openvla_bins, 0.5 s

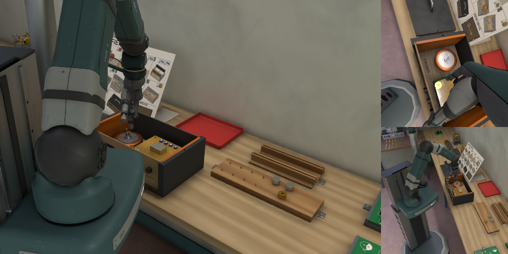R -184 -13 1146, -10 98 -15, 5 15 99, 71, tips 15 -12 123, 16 104 124, 6 43 75. Base. Camera 722, 5 -88 -48

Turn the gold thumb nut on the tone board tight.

129 134 137 171 113 114 114 128 145 129 127 111 129 128 128 128 128 128 128
